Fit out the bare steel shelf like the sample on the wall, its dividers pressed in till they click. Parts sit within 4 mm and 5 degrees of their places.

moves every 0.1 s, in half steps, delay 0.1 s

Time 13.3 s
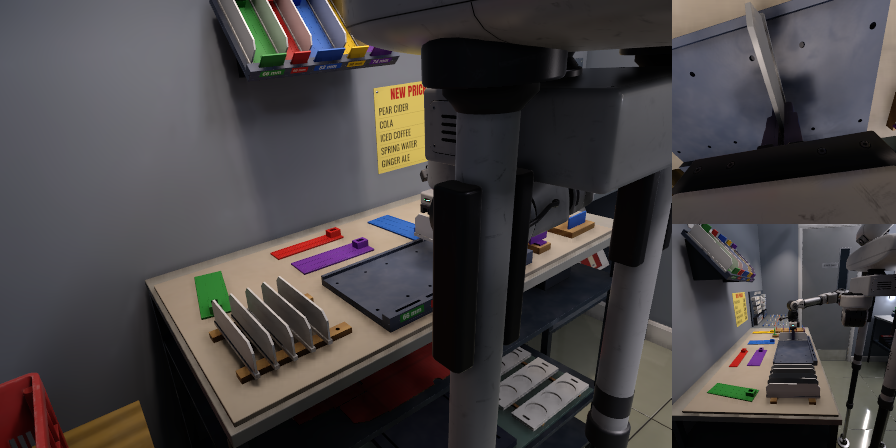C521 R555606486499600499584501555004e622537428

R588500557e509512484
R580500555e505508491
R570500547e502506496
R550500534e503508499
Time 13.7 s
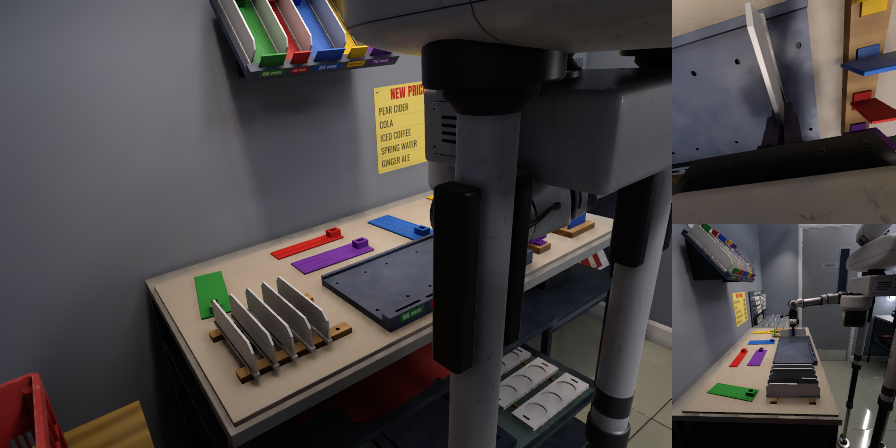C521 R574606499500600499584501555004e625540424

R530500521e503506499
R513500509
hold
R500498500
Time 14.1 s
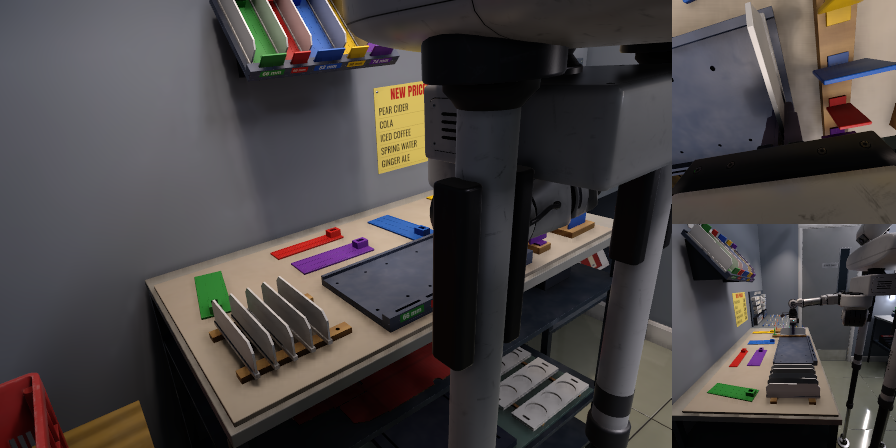C521 R579606501500600499584500555004e625540424

hold
hold
hold
R499512497
R499524493
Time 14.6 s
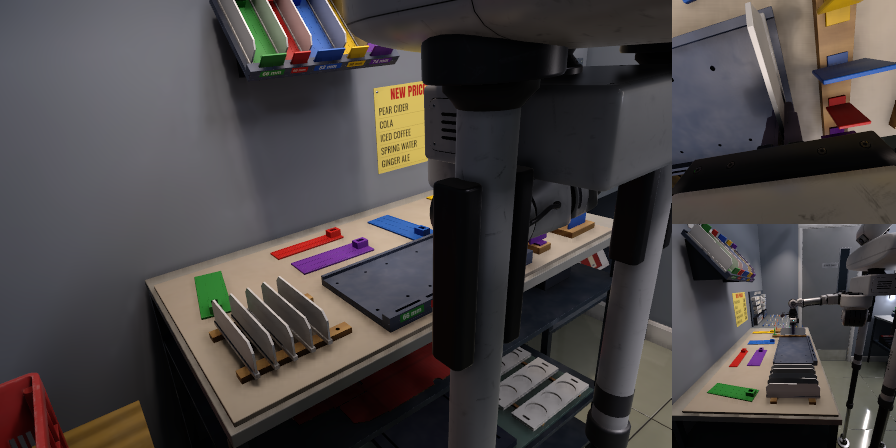C521 R579606501500600500584500555004e625540424

R498526495
R501522498
R500520500
R500520500
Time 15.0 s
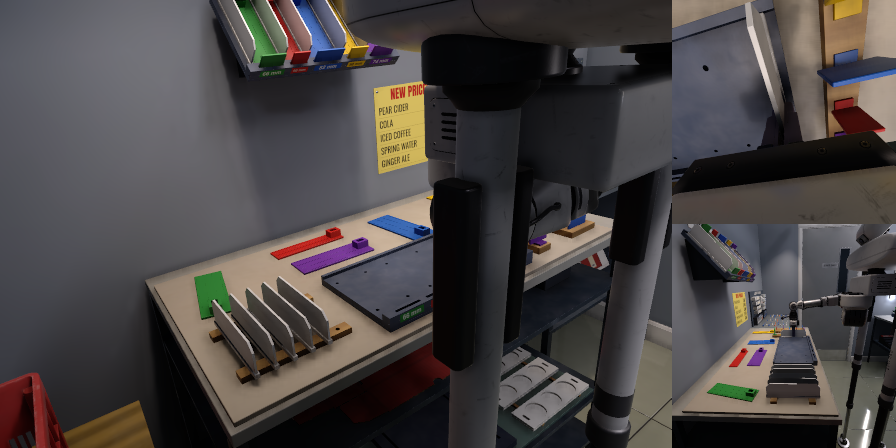C521 R579611501500600500584500555004e625543424

R499512502
R499512502
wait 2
R499504502
R499498502
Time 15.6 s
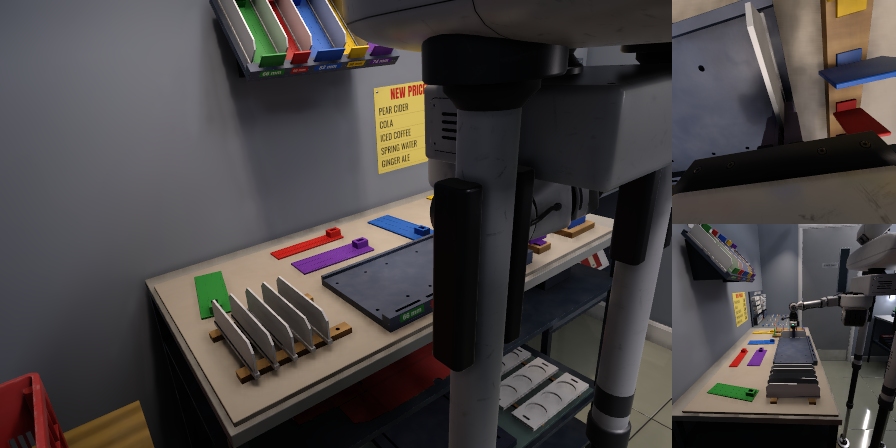C521 R579612500500600500584500555004e625543424

R499496502
hold
hold
R500500500
hold
hold
hold
R500500500500500500514
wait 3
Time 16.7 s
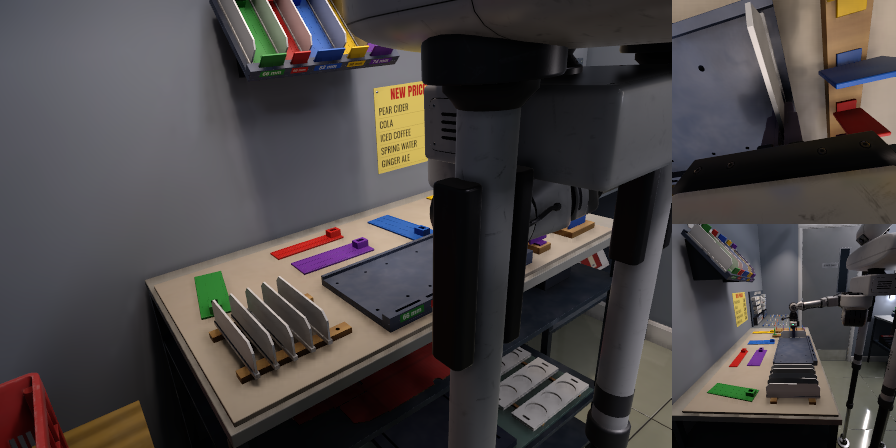C521 R579612500500600500584500555004e625543424

hold
hold
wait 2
R500474500
R499446502
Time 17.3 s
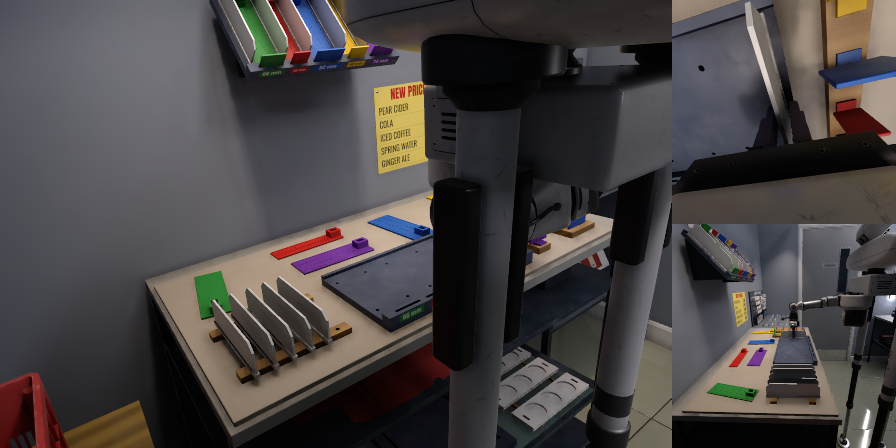C521 R579612500500600500584500555018e625543424

R500434500
R498436499
R487452491
R472470480500500500504
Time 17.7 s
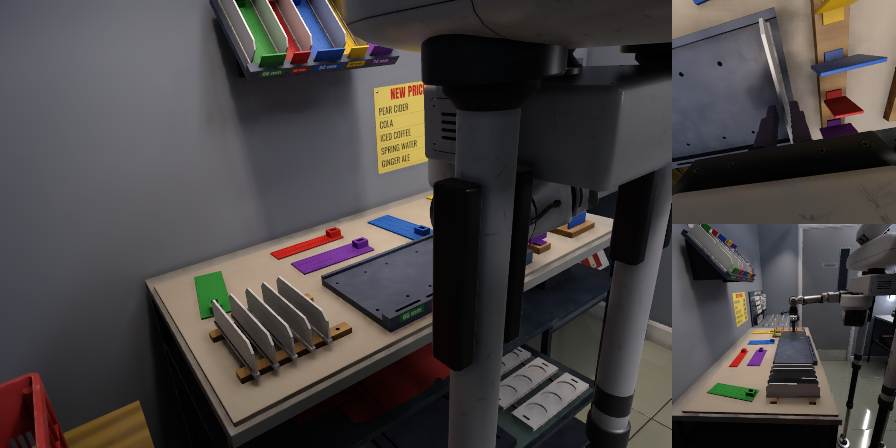C521 R578600500500600500584500555018e625537423

R447486464
R424494452
R411498442
R405500440
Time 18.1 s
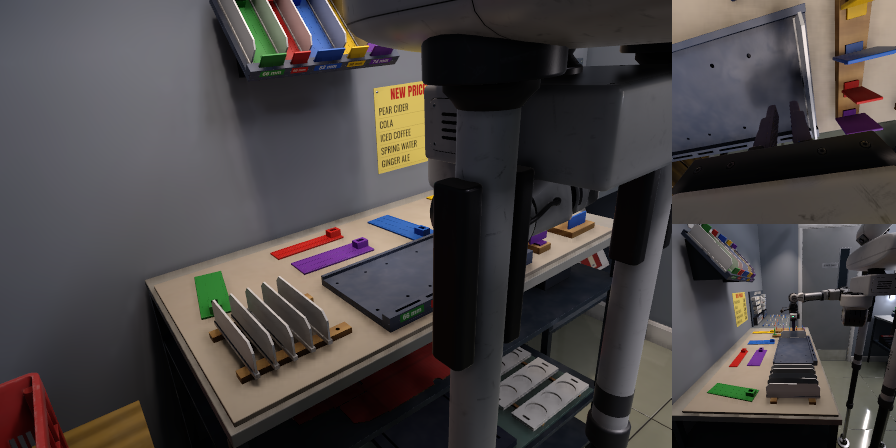C521 R568595494500600500584500555020e624533423

R405502437
R406502438
R405502440
R405504440
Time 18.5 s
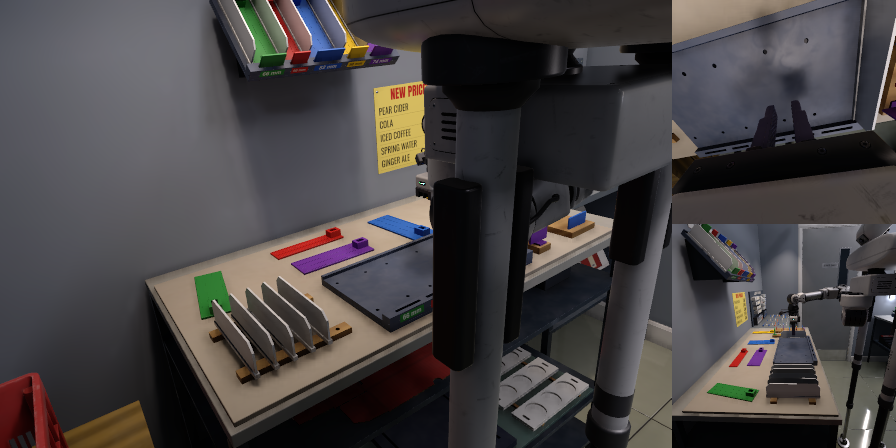C521 R547595480501600500584499555022e621529428

R406504438e462492557
R406504438
R405504440
R405504440499500502500
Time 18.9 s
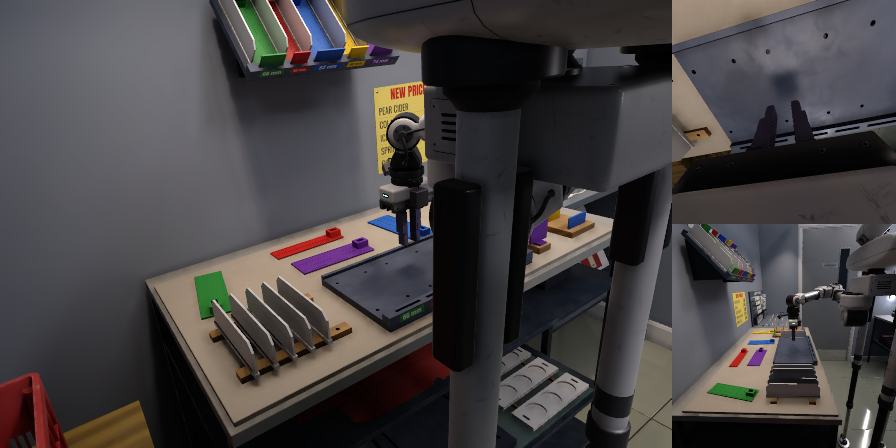C521 R527596467500600500584500555022e612527441

R404504439
R405504437e413490576
R406504438e403520582
R405504440e392522578
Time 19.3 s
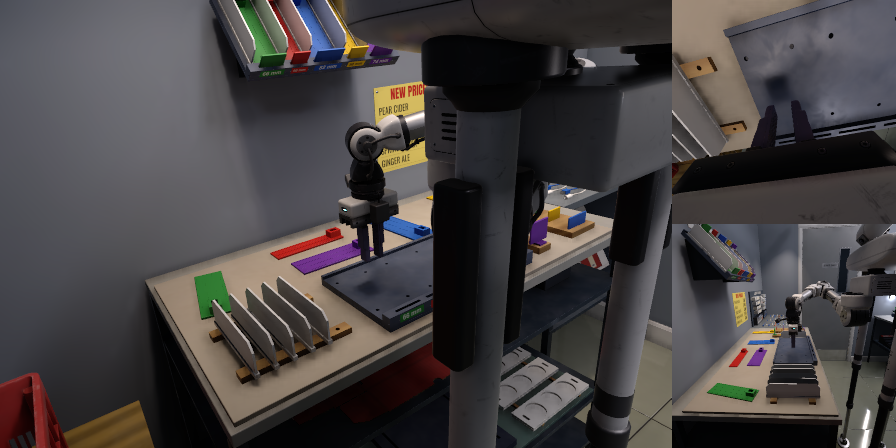C521 R506597454500600500584500555022e595523457

R405504440e382502563
R407504441
R414504444
R425504453
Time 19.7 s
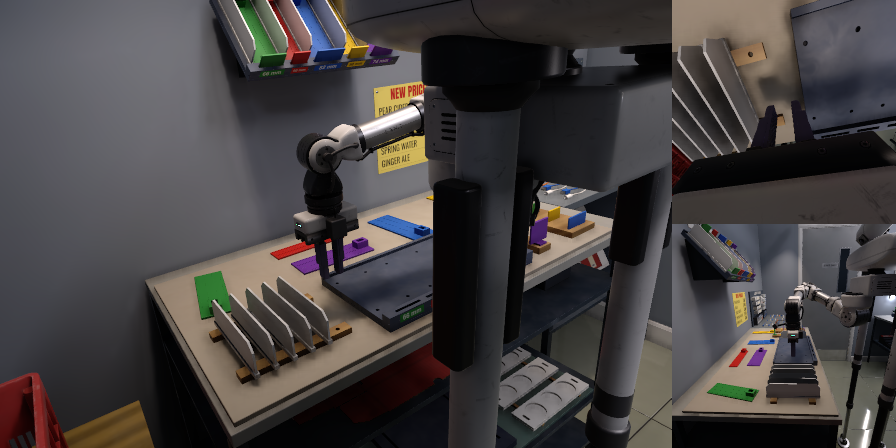C521 R485598441500600500584500555022e569524471

R446502466
R467500477
R485500490
hold
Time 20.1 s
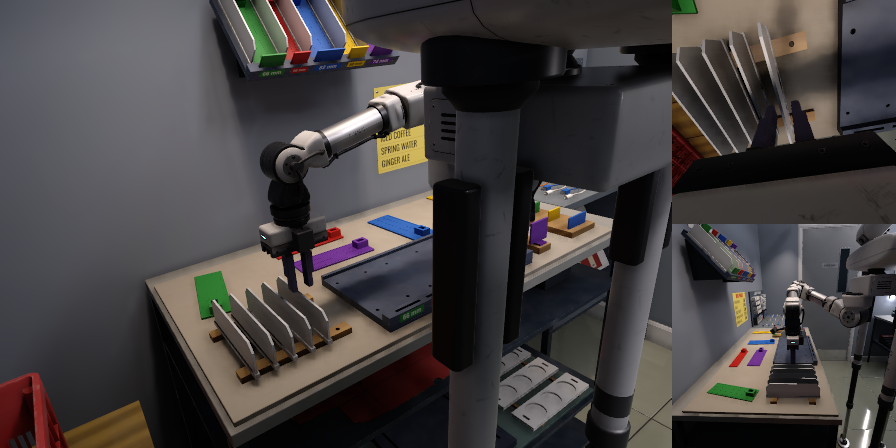C521 R473598433500600500584500555022e552522474

hold
R500522500
R498544499
R498558499
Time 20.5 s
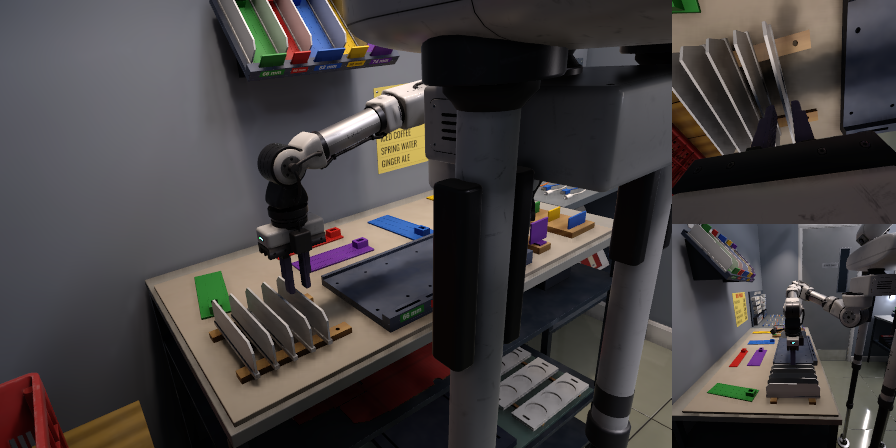C521 R473601432500600500584500555022e550524475

R499558502
R500546500
R500530500
R500514500
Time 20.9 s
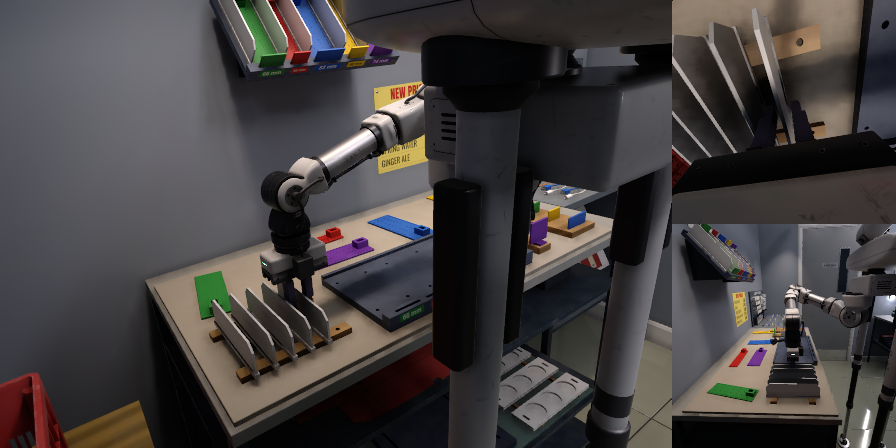C521 R472612432500600500584500555022e547528476

hold
hold
R500500500500500500478
hold
hold
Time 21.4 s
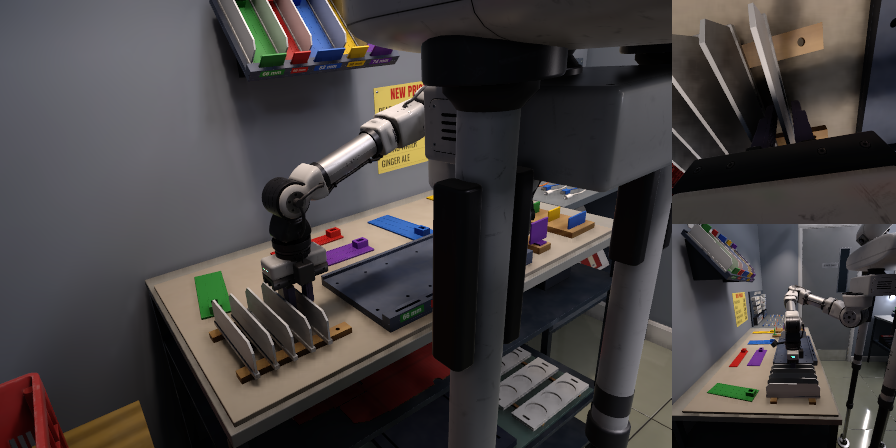C521 R472613432500600500584500555021e547528476

hold
hold
R500500500
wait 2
R500484500
R502470501
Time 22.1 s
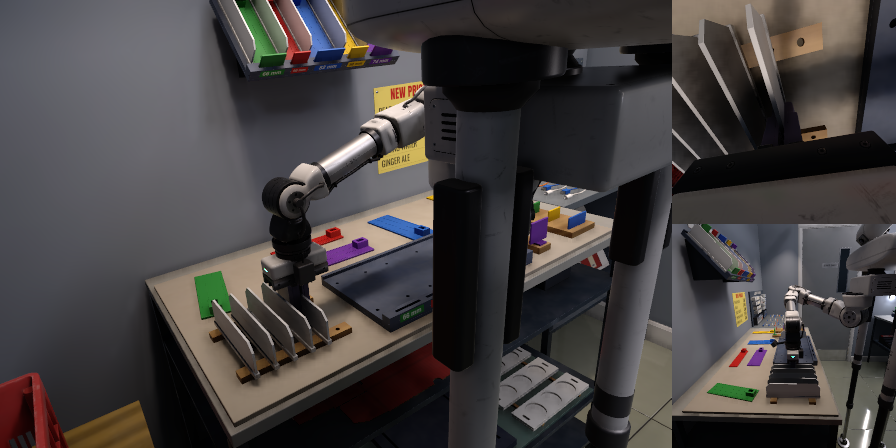C521 R472613432500600500584500555004e547528476

R512470507
R527478517e544496494
R548484533
R571490545
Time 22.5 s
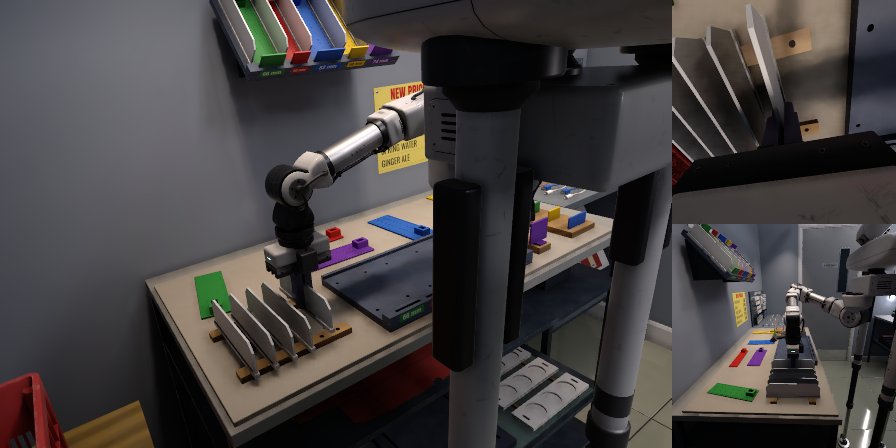C521 R476607435500600500584500555004e557526475

R583492552
R586494556
R588496557
R588498557
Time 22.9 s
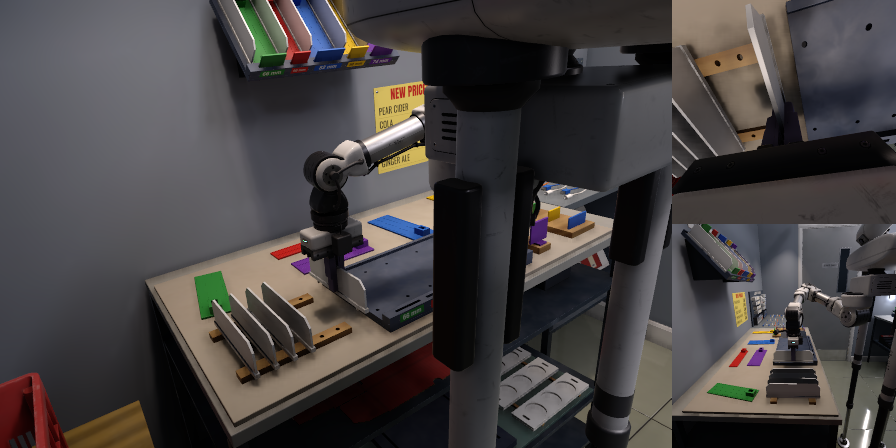C521 R492606445499600500584501555004e577526469

R588500557
R588500557
R588500557
R588500557
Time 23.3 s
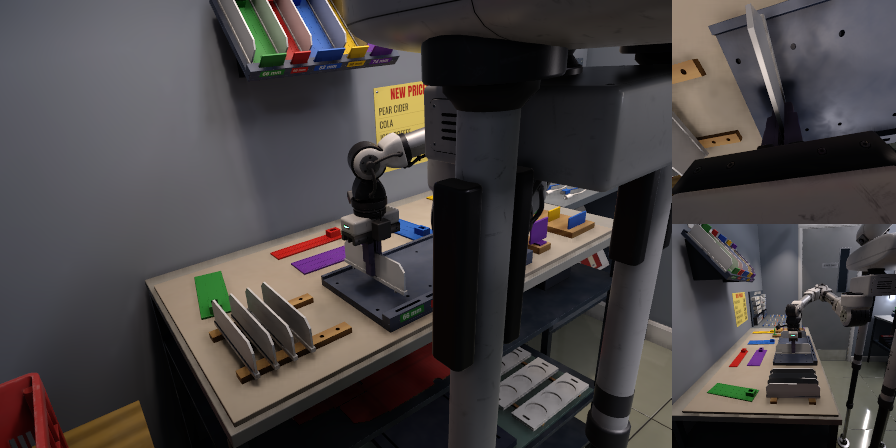C521 R511606457499600500584501555004e599527455

R588500557
R588500557
R588500557
R588500557
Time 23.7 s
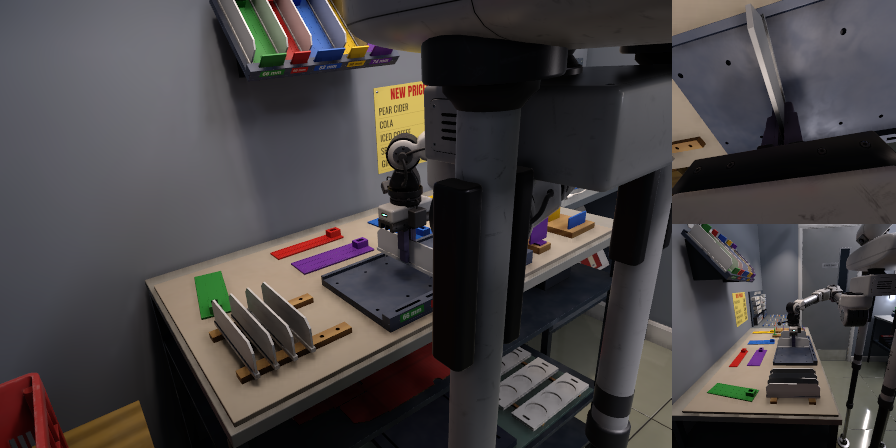C521 R533606471499600499584501555004e616530436

R587500558e533516452
R585500557
R579500552
R569500544
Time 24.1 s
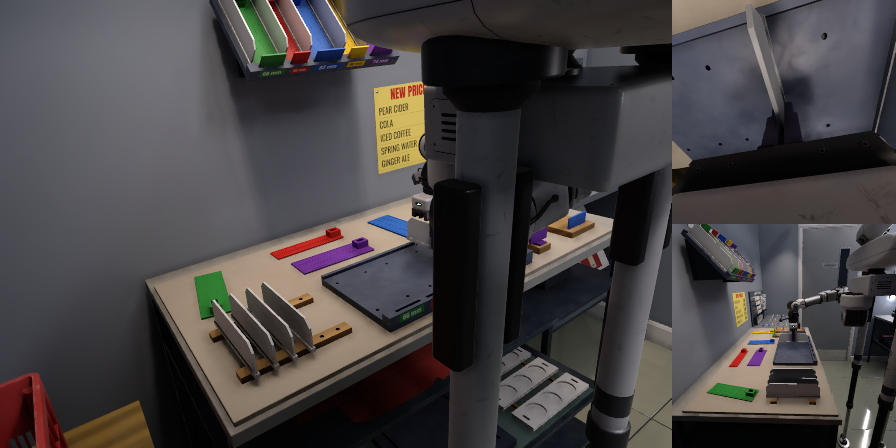C521 R549606482499600499584501555004e621532429

R549500531
R531500519
R513500509
R505500503
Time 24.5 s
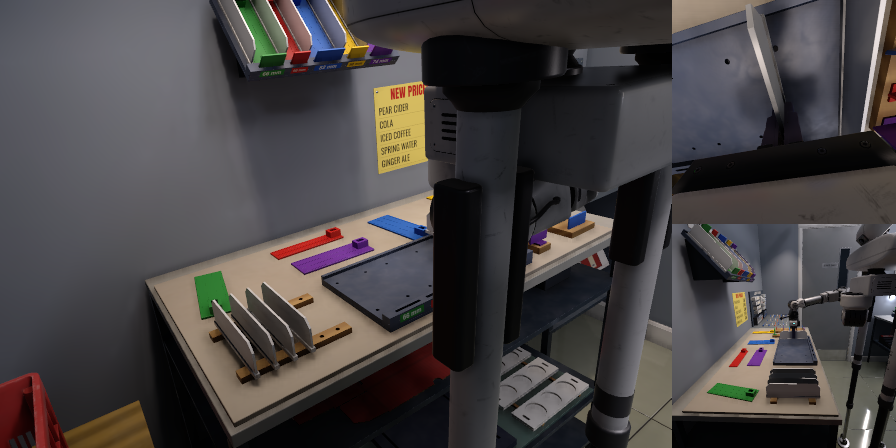C521 R560606489500600500584501555004e623534425

hold
hold
R500510500
R500520500
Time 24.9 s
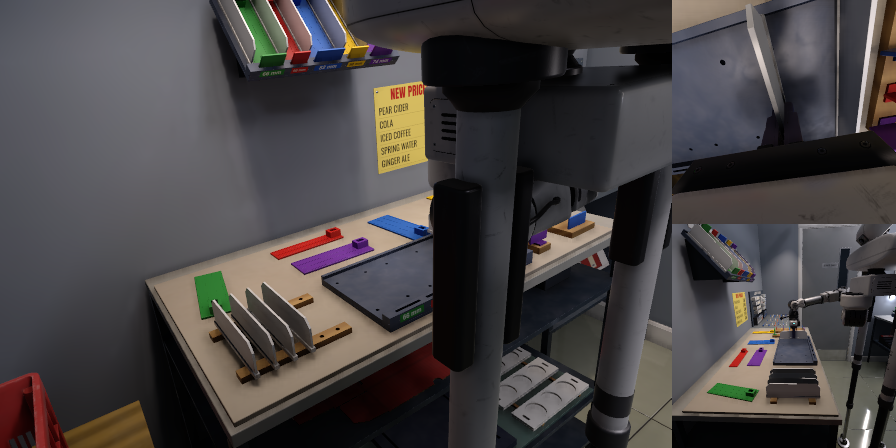C521 R561606489500600500584500555004e623534425

R500522500
R500520500
R499520502
R500518500
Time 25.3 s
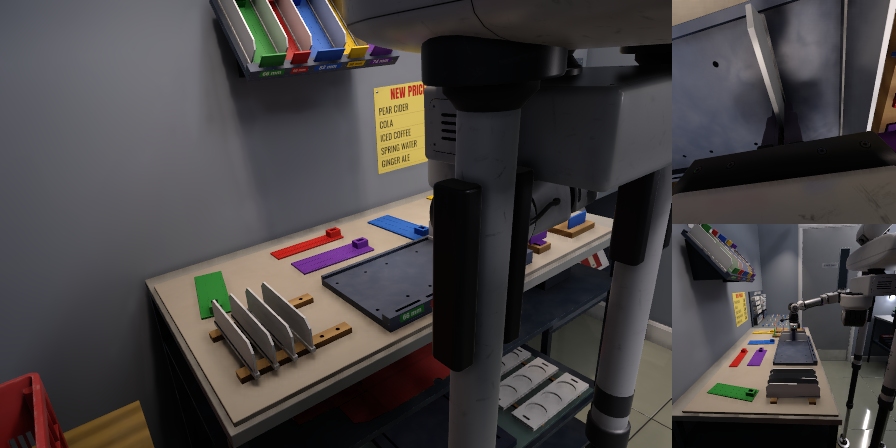C521 R561611489500600500584500555004e623536426

R500514500
hold
hold
R502502501
R502498501
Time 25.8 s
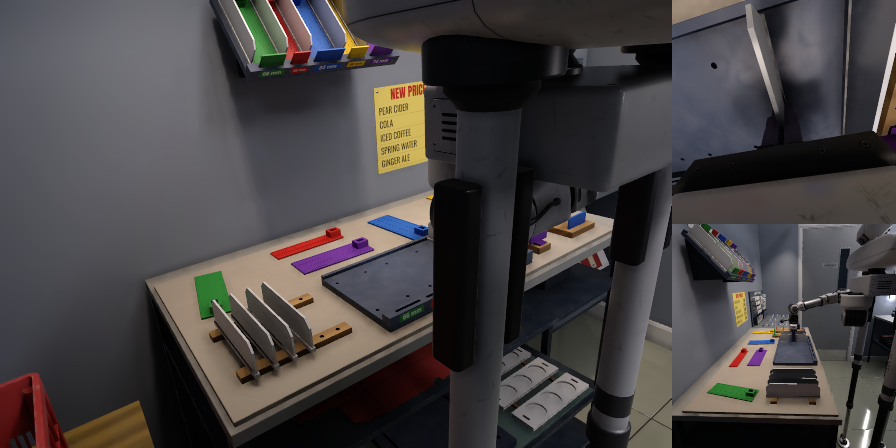C521 R561612489500600500584500555004e623536426

R502496501
hold
hold
R500500500
hold
hold
hold
R500500500500500500514
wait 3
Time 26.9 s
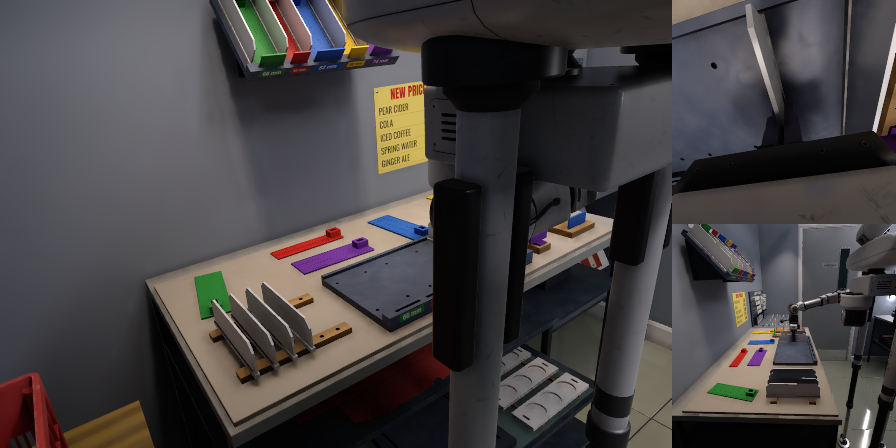C521 R561612489500600500584500555004e623536426

hold
hold
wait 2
R500472500
R503446499
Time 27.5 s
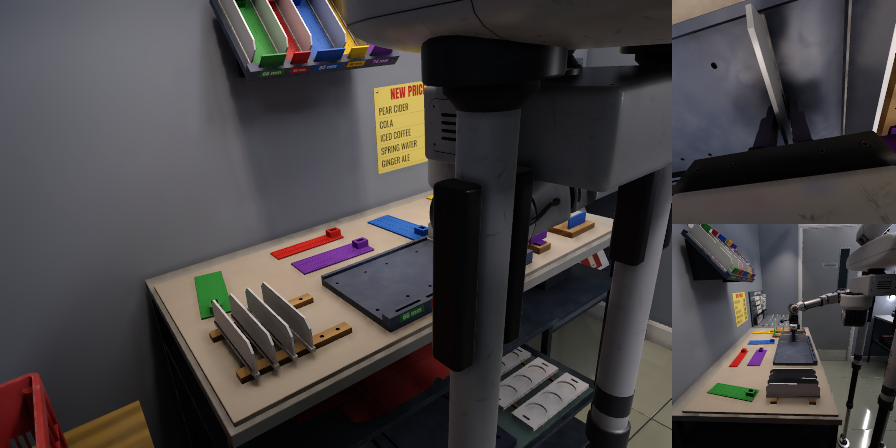C521 R561612489500600500584500555018e623536426

R503434499
R498436499
R487450491
R472470480498500499504
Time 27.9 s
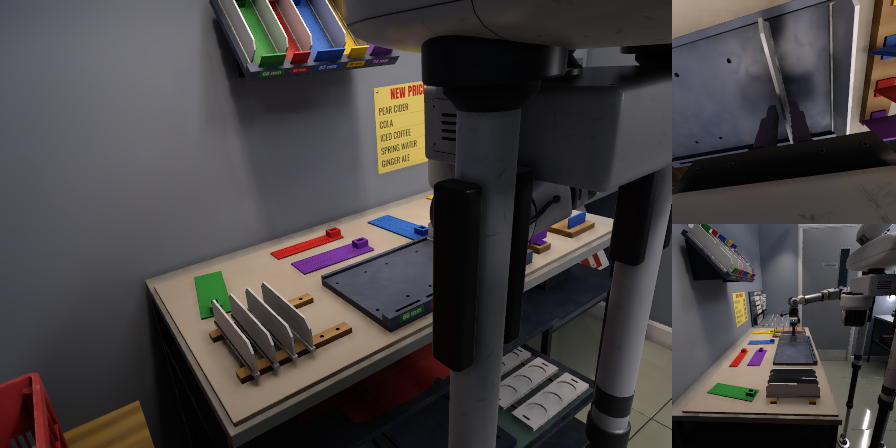C521 R561599489500600500584500555018e623530424

R447486464
R422494451
R411498442
R407500441
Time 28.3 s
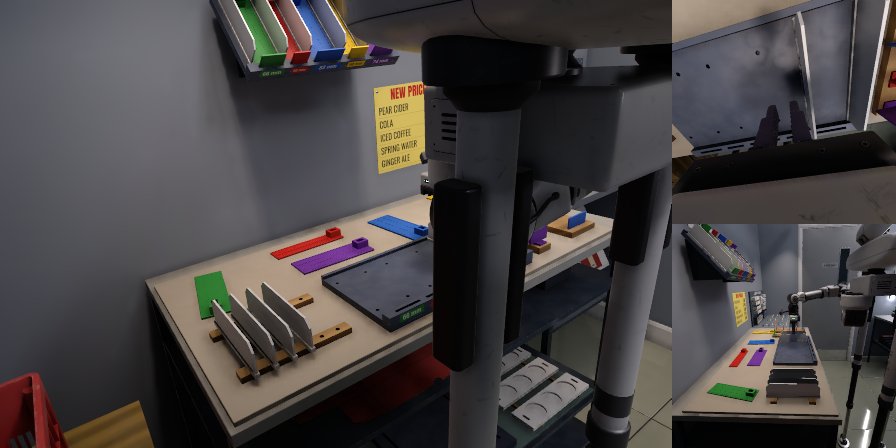C521 R550595482500600500584500555018e620526426

R404502439
R404504439e466508563
R406504438e461526572
R405504440e447512576
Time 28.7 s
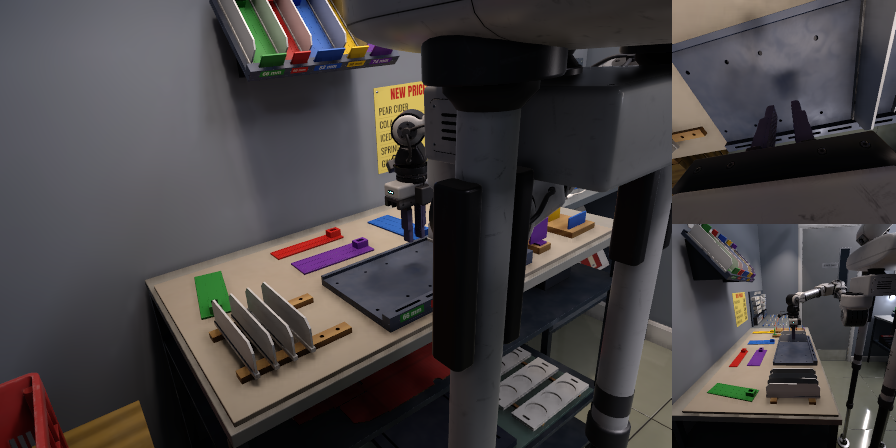C521 R530595469501600500584500555022e613523438

R405504440
R405506440e421486575
R406506438499500502500e412518582
R405504440e400520580
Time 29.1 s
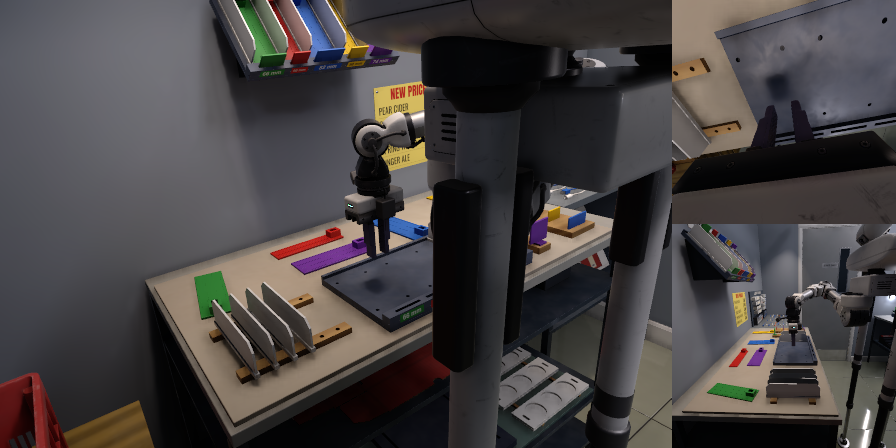C521 R509596456501600500584500555022e598523454

R405506440e386502568
R405506440e377486554
R405504440e371488544
R405502440e367496535
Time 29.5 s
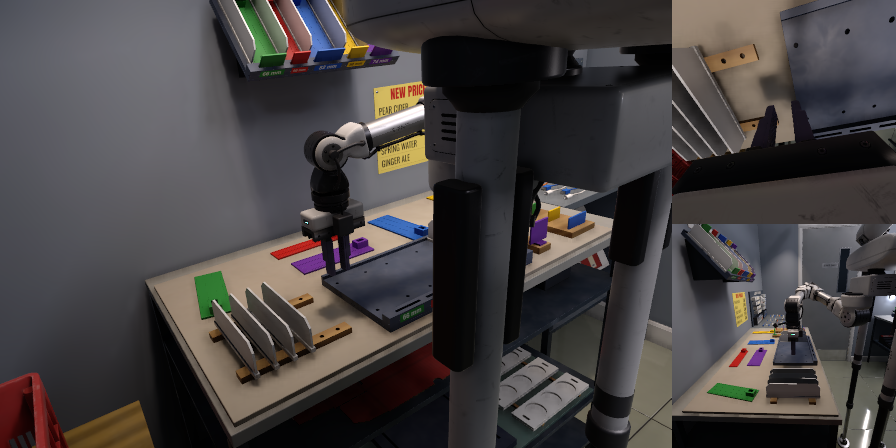C521 R488597443500600500584500555022e573524469

R414504444e380524533
R425504453e399528523
R446504466501500503500e426516510
R467502477
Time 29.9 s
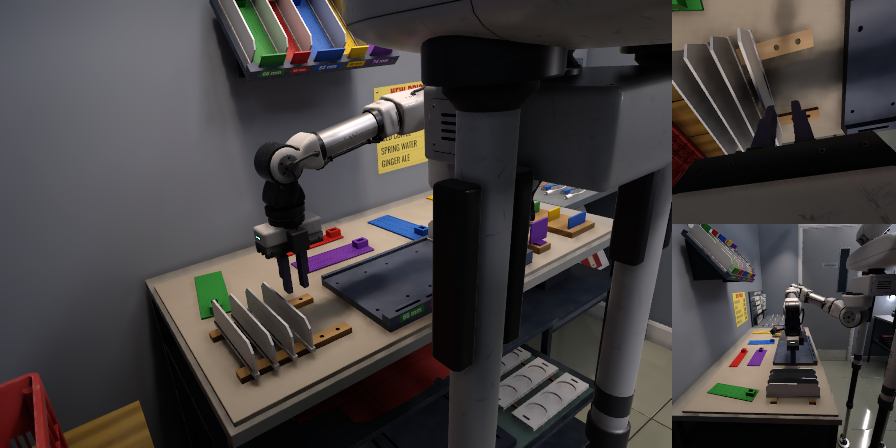C521 R470598431500600499584500555022e547526476

R485500490
hold
hold
R500500500
